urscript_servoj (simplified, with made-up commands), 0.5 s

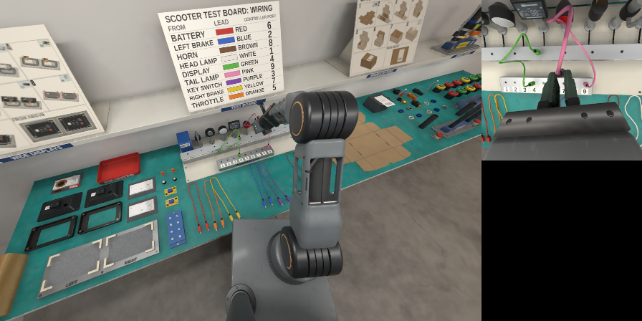R joints -4 33 101 40 21 -60, 613 79 980, 46 26 -85, 49 -87 0, 12. Torso joints 543. Base. Head 0 55. Camera 12 166 1559, 57 0 -82, 0 -100 0
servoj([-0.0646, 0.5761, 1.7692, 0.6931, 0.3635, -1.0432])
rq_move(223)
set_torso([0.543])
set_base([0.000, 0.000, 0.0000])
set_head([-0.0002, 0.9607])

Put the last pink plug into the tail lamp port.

servoj([-0.0871, 0.8144, 1.6001, 0.9806, 0.2770, -1.3035])
rq_move(255)
set_base([0.000, 0.000, -0.0001])
set_head([-0.0022, 0.9591])
